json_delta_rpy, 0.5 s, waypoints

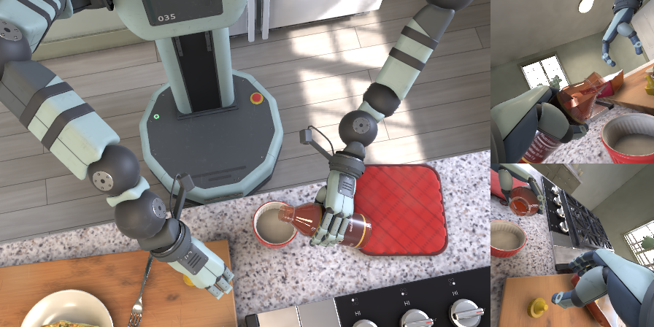R 612 -37 1066, -1 0 -100, 77 64 -1, 52, tips 12 7 105, 17 71 105, 3 72 105, -11 72 103. L 572 157 1007, 46 -57 -68, -80 6 -60, 40, tips 13 -17 103, 17 -74 105, 3 -65 105, -11 -68 102. Camera 736 15 1923, -32 5 -95, 19 98 -2

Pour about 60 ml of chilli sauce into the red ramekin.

{"right": {"position": {"x": -1.1, "y": -0.1, "z": 0.4}, "grip": 0.66, "thumb": {"thumb_x": 0.1, "thumb_y": -0.4, "thumb_z": -0.8}, "index": {"index_x": 0.0, "index_y": -0.5, "index_z": -0.4}, "middle": {"middle_x": 0.0, "middle_y": -0.6, "middle_z": -0.4}, "ring": {"ring_x": 0.0, "ring_y": 0.2, "ring_z": 0.0}}, "left": {"position": {"x": 1.8, "y": 3.5, "z": -14.4}, "rotation": {"roll": 9.8, "pitch": -4.4, "yaw": -0.5}, "grip": 0.28, "thumb": {"thumb_x": 4.5, "thumb_y": -38.0, "thumb_z": -15.0}, "index": {"index_x": 0.0, "index_y": 21.8, "index_z": -2.1}, "middle": {"middle_x": 1.0, "middle_y": 14.0, "middle_z": -3.0}, "ring": {"ring_x": 0.4, "ring_y": 5.8, "ring_z": -0.4}}}
